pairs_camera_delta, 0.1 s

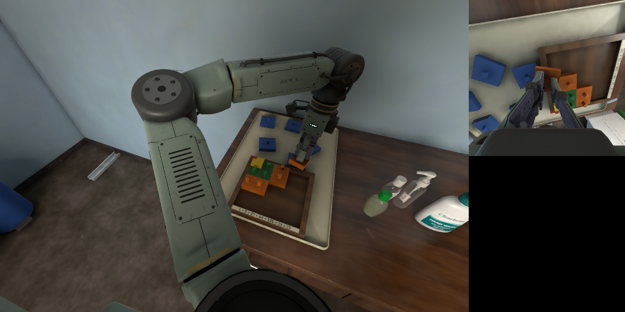R 199 -5 588, -10 75 66, -51 53 -67, 11. Base. Camera 517, 0 -69 -73

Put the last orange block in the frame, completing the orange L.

position x=-30 y=+20 z=-25 rotation rx=+2.0 ry=-3.5 rz=-6.0 grip=-4 | base forward=+0 left=+0 turn_left=+0.0
